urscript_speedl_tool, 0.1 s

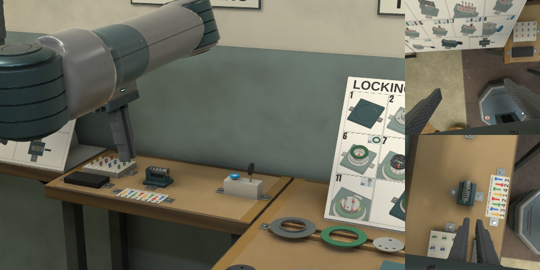R -183 520 1469, 16 98 -8, -43 0 -90, 13. L -525 284 1528, 0 100 0, 94 0 -35, 128. Camera 590, -1 31 95, 100 2 0

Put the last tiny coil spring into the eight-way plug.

speedl(in_tool([-0.199, 0.079, -0.011, 0.00, 0.00, 0.00]), a=5) # right
rq_move(229) # right
speedl(in_tool([0.000, 0.000, 0.000, 0.00, 0.00, 0.00]), a=5) # left
rq_move(0) # left
